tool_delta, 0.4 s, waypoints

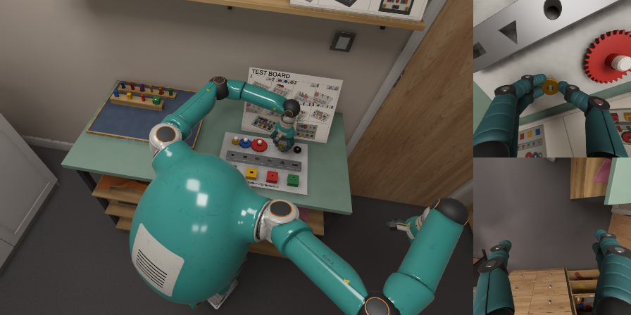R 531 811 288, 0 100 0, 17 0 98, 126, tips 0 -75 146, 12 74 147, -12 74 147. L 253 982 809, 0 100 0, -81 0 58, 18, tips 0 17 145, 12 -17 147, -12 -19 147. Base. Camera 1824, 4 80 60, 100 -5 0

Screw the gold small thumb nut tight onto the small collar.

R500500500i500500500m500500500 L499500500500500577485t500481491i500516494m500517494 B500500500
